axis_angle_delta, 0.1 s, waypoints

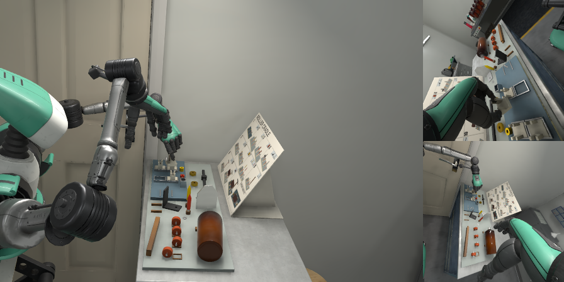R 405 -100 1235, 0 -1 -100, 71 71 -1, 96, tips 15 -12 123, 21 106 124, 4 106 125, -13 107 122, -28 104 102. L 586 385 975, 32 4 -95, -10 99 1, 13, tips 15 -27 124, 15 -65 125, 7 -45 63, -10 -42 56, -22 -42 51. Base. Camera 260 -1162 1648, 28 89 -35, 96 -26 10

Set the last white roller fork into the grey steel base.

right position: 0.1 0.0 0.0; rotation: -0.14 -0.91 -0.40 0.4
left position: -4.6 -3.1 -1.9; rotation: -0.02 0.05 -1.00 14.9; gripper: 0.0; thumb: 0.1 -1.3 -0.3; index: 0.1 1.2 -0.4; middle: 0.0 0.0 0.0; ring: 0.0 0.1 0.1; little: 0.0 0.0 0.0
base: 0.0 0.0 0.0
